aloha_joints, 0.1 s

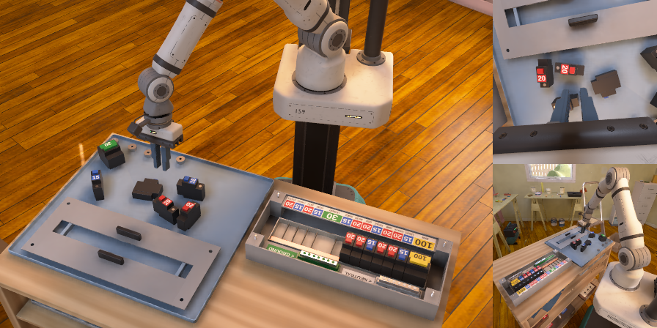R joints 42 36 102 12 36 -34, 502 -363 963, 17 0 -98, -28 -96 -5, 16. Torso joints 556. Base. Camera 1563 72 2003, -72 -14 -68, -18 98 -2
[0.733, 0.622, 1.774, 0.202, 0.626, -0.601, 0.14, 0.556, 0.000, 0.000, 0.000]

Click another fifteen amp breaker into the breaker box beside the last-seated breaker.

[0.841, 0.610, 1.876, 0.575, 0.476, -1.143, 0.51, 0.556, 0.000, 0.000, 0.000]
